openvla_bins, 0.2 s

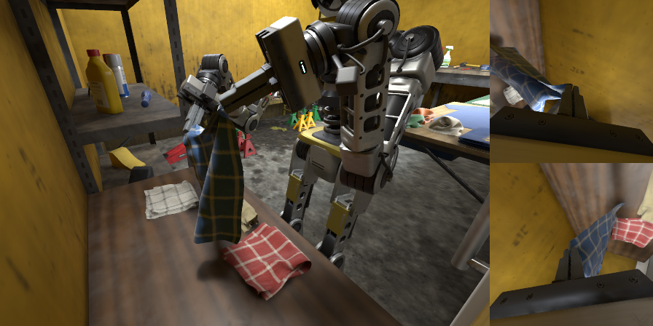R -133 -83 562, -24 89 -39, 75 42 50, 2. L -22 -88 335, -88 47 12, -45 -69 -57, 2. Base. Camera 1269, -2 -89 -46

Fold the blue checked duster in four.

127 118 128 136 129 150 0 133 135 131 130 120 119 5 128 128 128
